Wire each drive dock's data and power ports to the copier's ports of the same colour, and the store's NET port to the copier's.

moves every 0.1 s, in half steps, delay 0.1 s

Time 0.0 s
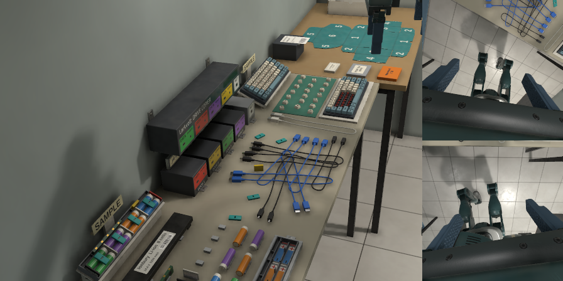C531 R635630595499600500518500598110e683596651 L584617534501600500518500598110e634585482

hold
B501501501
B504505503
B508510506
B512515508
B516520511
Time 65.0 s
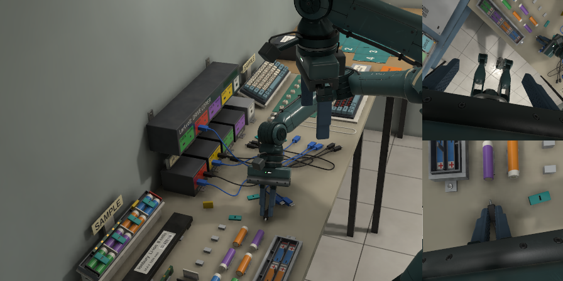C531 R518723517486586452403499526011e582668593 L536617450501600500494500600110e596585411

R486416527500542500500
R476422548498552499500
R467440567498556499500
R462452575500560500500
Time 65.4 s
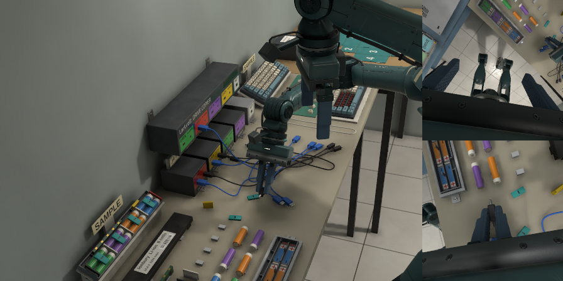C531 R516706522473586457414499552011e585662598 L536617450501600500494500600110e596585411

R463462578500560500500e519472518
R464464576500560500500
R466466573500560500500
R466468573500560500500
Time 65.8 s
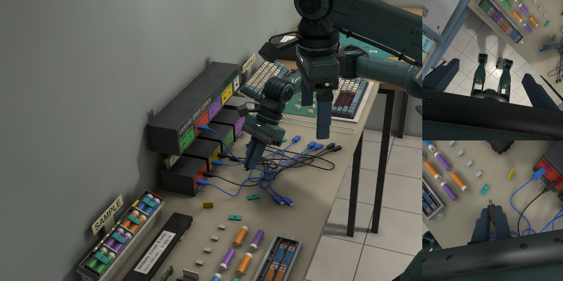C531 R508697538458586472444500583011e590656602 L536617450501600500494500600110e596585411

R468466574500560500500
R469464575500560500500
R467462578500560500500
R466462580500560500500
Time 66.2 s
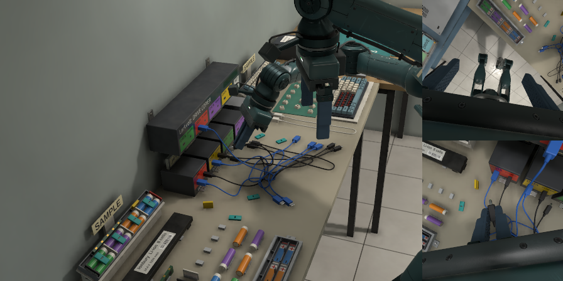C531 R502690554450586492485500599011e590654602 L536617450501600500494500600110e596585411

R462464587500558500500
R463472590500554500500
R463494578500544500500e482490487
R465516563500532500500
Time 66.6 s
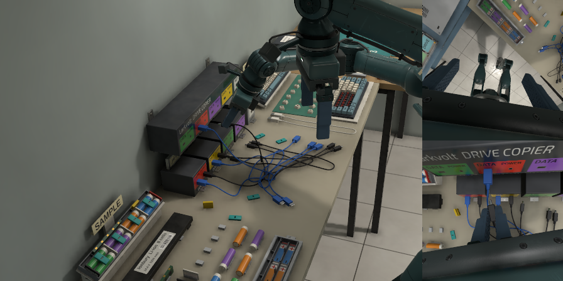C531 R495683572451586512526501597011e586652600 L536617450501600500494500600110e596585411

R470526538500518500500
R479526520500508500500
R489514507
hold
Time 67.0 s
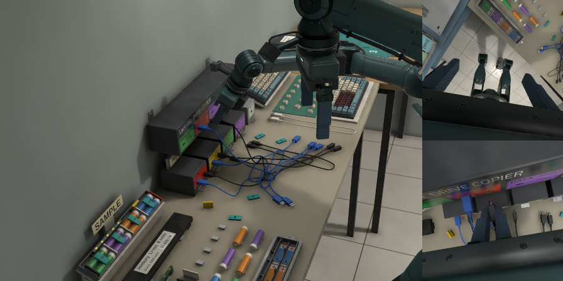C531 R488687581454587520542501591011e583652597 L536617450501600500494500600110e597585411

R500500500502500501500
hold
hold
R492498502
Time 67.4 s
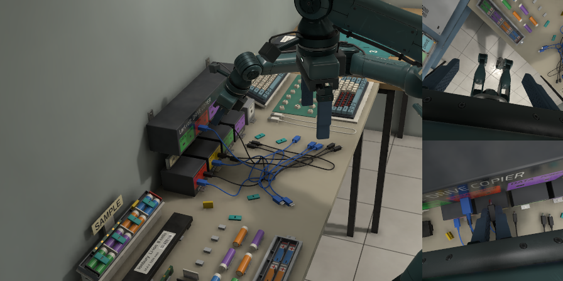C531 R488688582454586520542501591011e583652597 L536617450501600500494500600110e596585411

R483498506
R480498507
R483500506
R484500507501500503500
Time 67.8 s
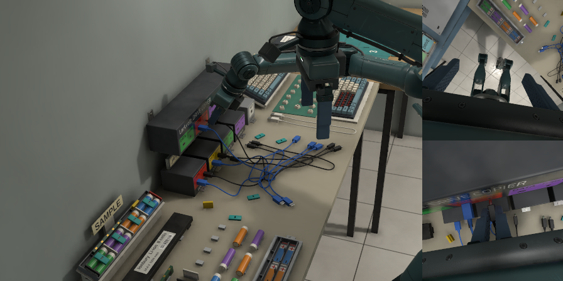C531 R485687583454586520542501591011e581652596 L536617450501600500494500600110e596585411

R483498509501500505500
hold
R490500506
hold
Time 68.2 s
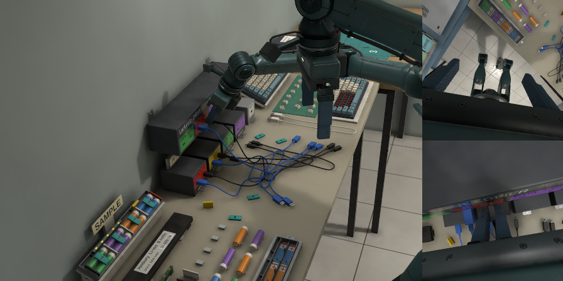C531 R483687584453586520542501591011e580652595 L536617450500600500494500600110e597585411

hold
R488498504
R484498507502500504500
R482498508
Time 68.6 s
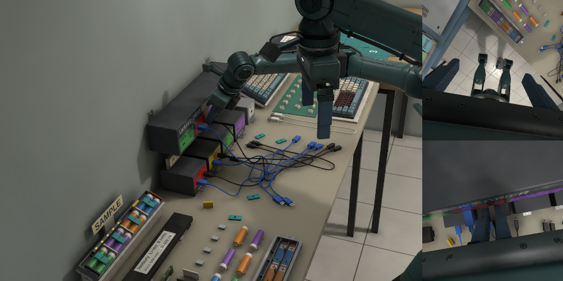C531 R483687584454586520542501591011e580652594 L536617450500600500494500600110e596585411

R478498510502500508500
hold
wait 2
R484498507503500507500
R491498504501500505500
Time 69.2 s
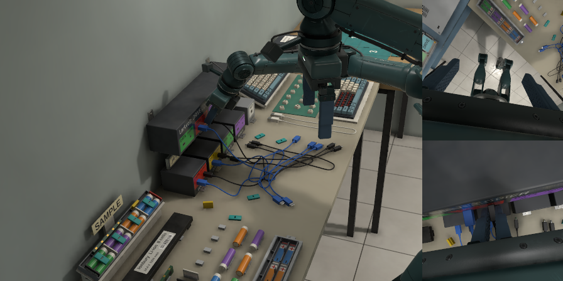C531 R483687584454586521542501591011e579652594 L536616449500600501494500600110e597585411

R496498502500500504500
R503498499499500502500
hold
hold
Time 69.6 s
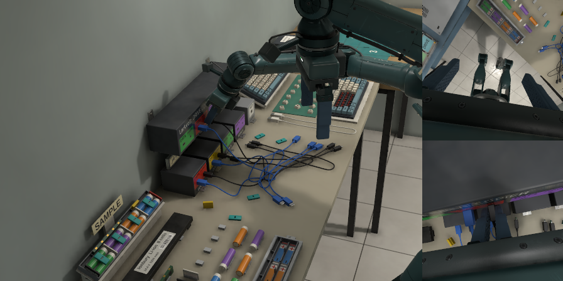C531 R483687584454586520542501591011e580652595 L536617450501600500494500600110e596585411

hold
R501498498500500500510
R503498499500500500509
hold
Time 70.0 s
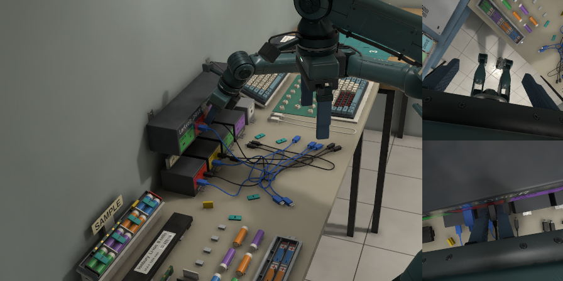C531 R483687584454586520542501591020e580652595 L536617450501600500494500600110e596585411

hold
R500496500
R501484498
R504476498
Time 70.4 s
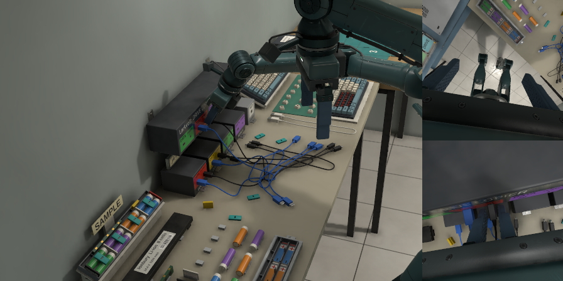C531 R483686584454586520542501591020e580652595 L536617450501600500494500600110e596585411

R504476498
R510482506
R522488518
R539504532500502500500
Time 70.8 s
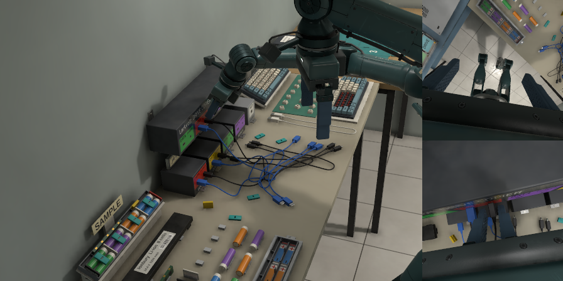C531 R485682584454586520542501591020e580651595 L536617450501600500494500600110e596585411

R553522543
R562544549500504500497
R564560550e573508546
R560566547498504499500e568504538
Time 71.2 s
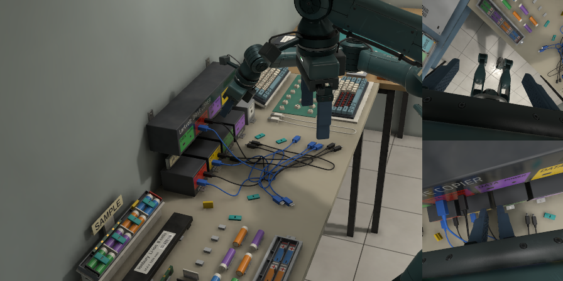C531 R496688593454586522544501590017e591653603 L536617450501600500494500600110e596585411

R562570549498504499500
R560568547500504500500
R560568547500504500500
R555566544
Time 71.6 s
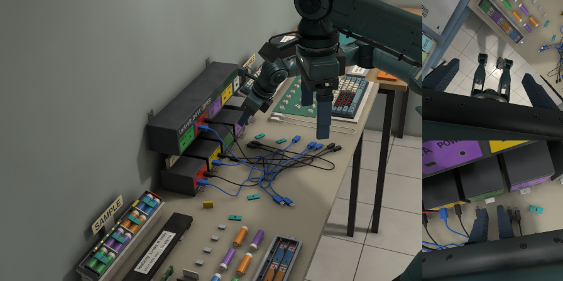C531 R509702603454586523546501589017e606653610 L536617450501600500494500600110e596585411

R551566540
R539556528501502498500
R525542517
R511528509
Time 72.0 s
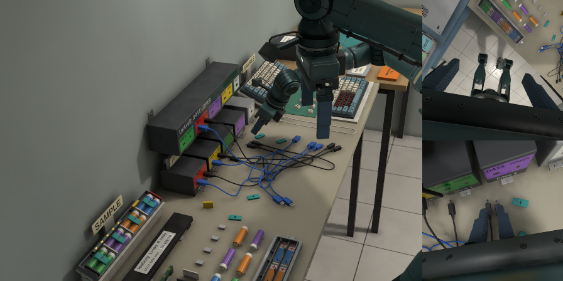C531 R519715610455586524547501588017e616653613 L536617450501600500494500600110e596585411

R502512504
hold
hold
R510510494
R522522490498502499500
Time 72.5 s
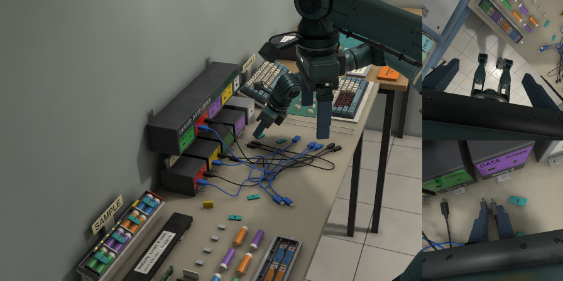C531 R520718611455586524548501588017e616653613 L536617450501600500494500600110e596585411

R521530492
R512530496
R505530499
R501524498499500502507
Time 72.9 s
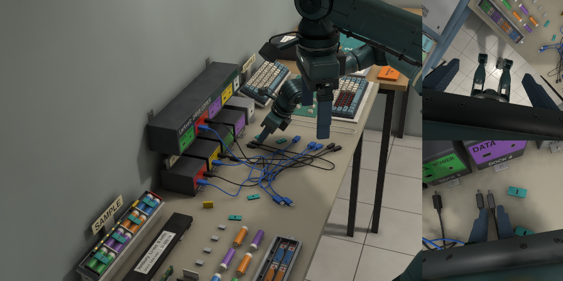C531 R523723610456587524548501587017e618653614 L536617450501600500494500600110e596585411

R498514496
R494506494500500500500
R492500498
R491498504500500500493
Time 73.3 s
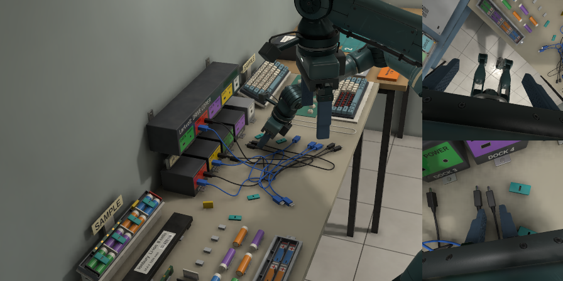C531 R523727609455586523548501587024e617654613 L536617450501600500494500600110e596585411

R492498509
R494500510
R490502508
R486504508
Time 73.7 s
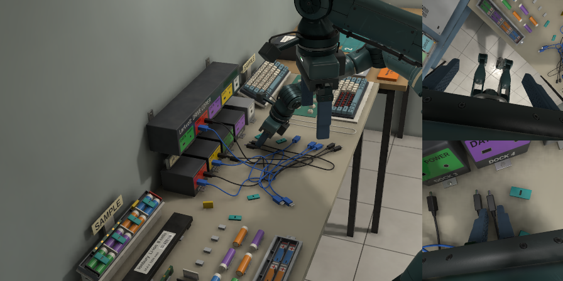C531 R521726610455586523548501588017e616655613 L536617450501600500494500600110e596585411

R483504509
R485506510
R491506507
hold
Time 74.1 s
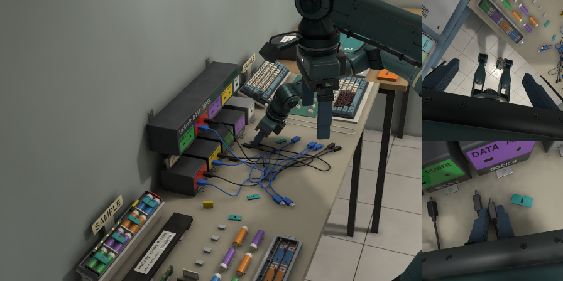C531 R518727612455586523548502588017e613656613 L536617450501600500494500600110e596585411

hold
hold
R501508503
R501510503504500498483
R501512503
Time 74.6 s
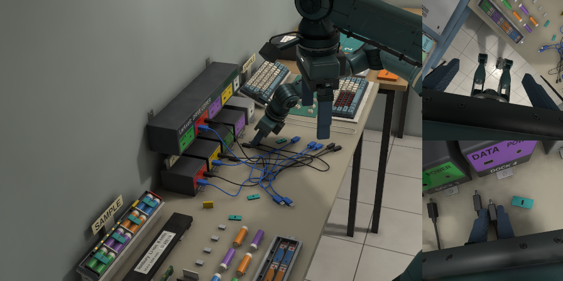C531 R518727612455586523548502588017e613656613 L536617450501600500494500600110e596585411

hold
hold
hold
hold
R501492503
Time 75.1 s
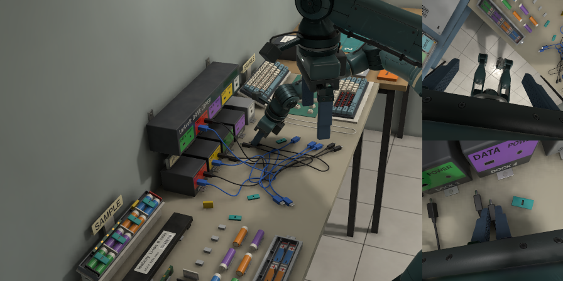C531 R518727612455586524548501588010e613656612 L536617449500600501494500600110e596585411

R501470505
R502442524500496500500
R507436546500492500500
R506460569500492500500
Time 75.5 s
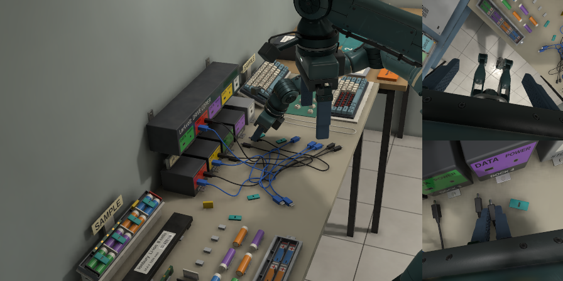C531 R518721614456586524547500588010e615654613 L536617450501600500494500600110e596585411

R502494575500492500500
R491518558
R486522531500498500500
R488516509
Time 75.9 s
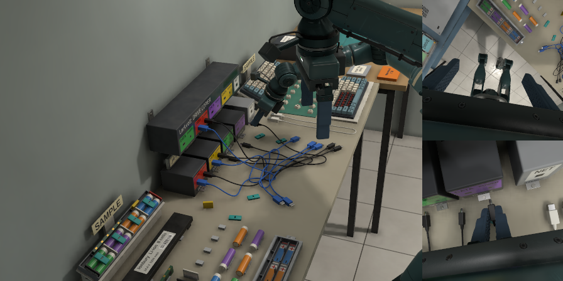C531 R518718629454586521543500590010e616654613 L536617450501600500494500600110e596585411

hold
hold
R502500501
R499500502
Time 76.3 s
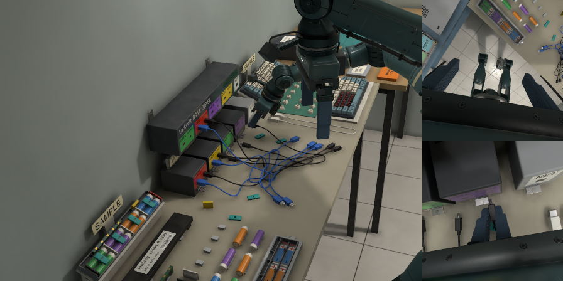C531 R517719629454586521542500591010e615654613 L536617450501600500494500600110e596585411

R491496504501498503500
R484492504
R482494508501500503500
R483498506
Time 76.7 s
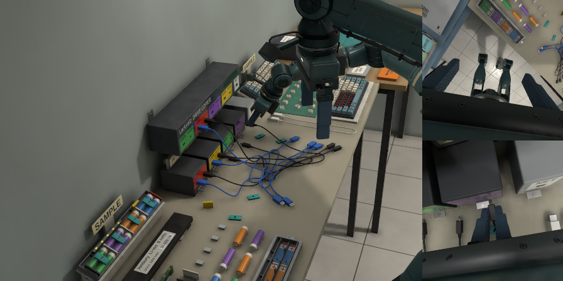C531 R515718630453586521542500591010e614654613 L536617450501600500494500600110e596585411

R483500509501500503500
R480500509
R485500510502500504500
hold
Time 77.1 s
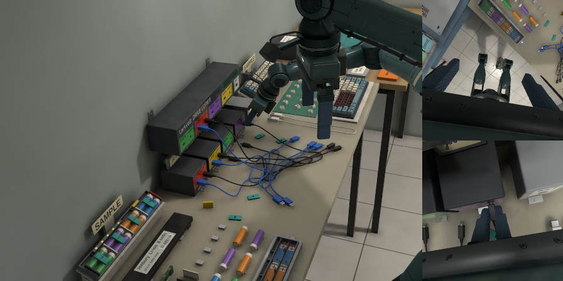C531 R512718631453586521541501591010e612655612 L536617449500600501494500600110e596585411

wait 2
R489500507
R485500510501500505500e489496498
R479500511
R478500513503500507500
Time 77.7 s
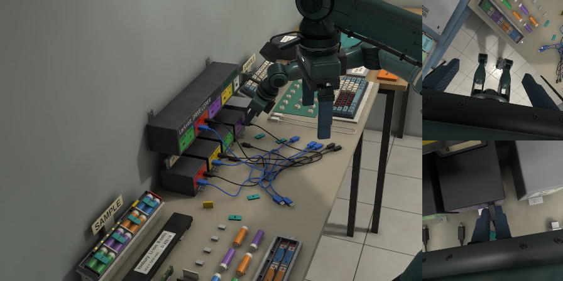C531 R512718631453586521541501591010e611655612 L536617449500600501494499600110e596585411

R477500512
R477500512504500509500
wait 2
R485500510503500507500
R491500507
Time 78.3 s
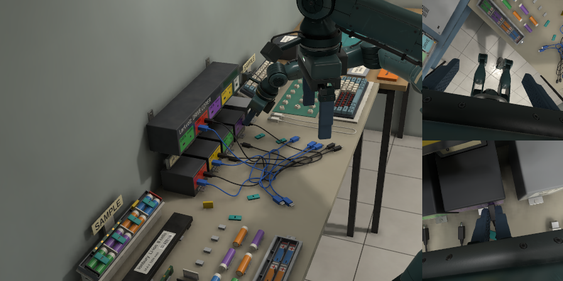C531 R512718631453586521541501591010e611655612 L536617449500600501494499600110e597585411

R498500503502500504500
R502500501502500501500
R502500501500500500500
hold
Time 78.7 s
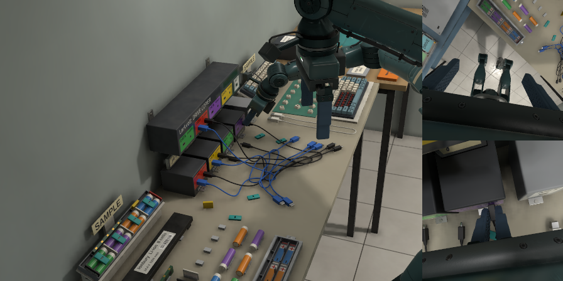C531 R512718631453585521541500591010e611655612 L536617450501600500494500600110e596585411

hold
R502500501500500500510
R503500499500500500509
hold
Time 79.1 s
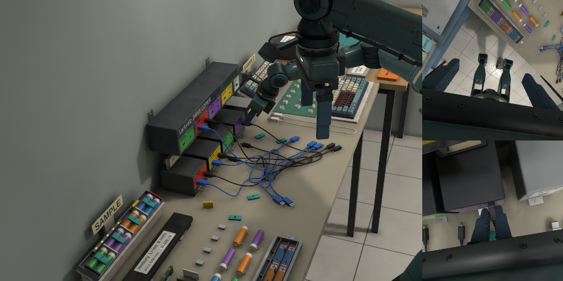C531 R512718631453586521541501591016e612655612 L536617450501600500494500600110e596585411

hold
R500498500
R500488500
R503478499
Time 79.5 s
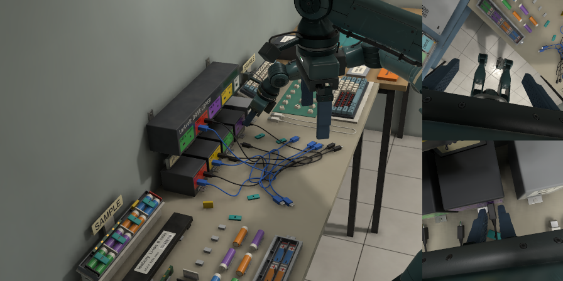C531 R513718631453586521541501591019e612654612 L536617450501600500494500600110e596585411

R504474498
R505478499500502500500
R516488493500512500500
R530498485500526500500
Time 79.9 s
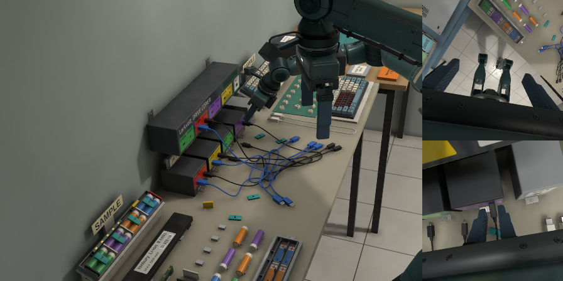C531 R514713631453585522543501590019e614653613 L536617450501600500494500600110e597585411

R542504476500540500500
R550504474498552499500
R553504473498560499500
R551502477500564500500
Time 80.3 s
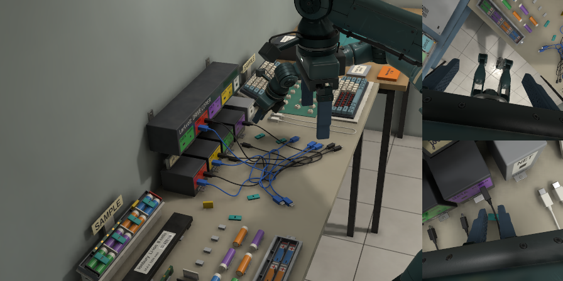C531 R523713626462586534568501573019e617652614 L536617450501600500494500600110e596585411

R547502477500564500500
R547502477498564499500
R544504477498564499500
R545504480498562499500
